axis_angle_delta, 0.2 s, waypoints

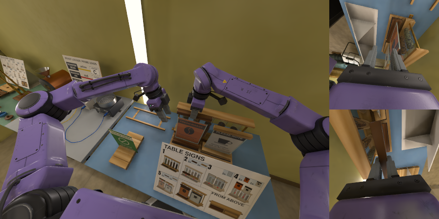R 501 -52 1063, 1 2 -100, -99 12 0, 19. L 452 78 1079, -5 -38 -92, 99 -14 0, 40. Base. Camera 129 18 1475, 67 14 -73, 20 -98 0

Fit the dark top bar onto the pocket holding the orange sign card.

right position: 0.1 0.2 -0.8; rotation: 0.52 0.02 -0.85 0.8; gripper: 0.0
left position: 0.0 -0.2 0.0; rotation: 0.97 -0.26 -0.01 1.0
base: 0.0 0.0 0.0
